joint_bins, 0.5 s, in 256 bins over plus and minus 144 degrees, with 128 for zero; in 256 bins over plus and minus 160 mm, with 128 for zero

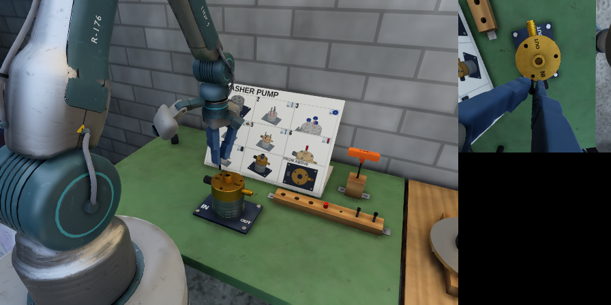R joints 2 24 125 0 31 -60, 460 -13 164, 0 0 -100, -85 53 0, 8. Torso joints 253. Base. Camera -146 -342 601, 77 37 -52, 43 -90 -2

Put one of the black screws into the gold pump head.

129 131 128 129 126 126 17 128 128 128 128
